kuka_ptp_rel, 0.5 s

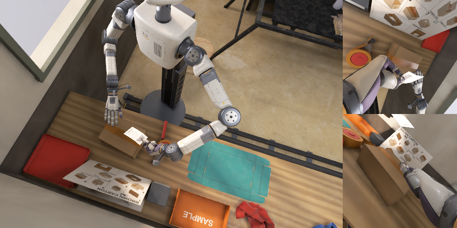R joints 5 32 -45 108 13 -32 15, 454 -49 899, 27 21 -94, 73 60 34, 28, tips 55 104 74, 26 141 101, 4 154 102, -18 145 98, -40 123 85. L joints 49 67 -69 92 -57 54 -105, 508 235 1063, -9 -99 -13, -34 -9 94, 0, tips 15 -39 124, 17 -50 125, 6 -45 63, -10 -43 56, -22 -42 51. Torso joints 867. Base. Camera 708 497 2241, -34 -19 -92, -61 79 6

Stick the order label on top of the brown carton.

R: PTP_REL {A1 0.04, A2 -0.02, A3 -0.01, A4 -0.08, A5 0.06, A6 0.02, A7 -0.04}
L: PTP_REL {A1 11.45, A2 -17.72, A3 -10.00, A4 -5.95, A5 -21.89, A6 6.71, A7 37.00}
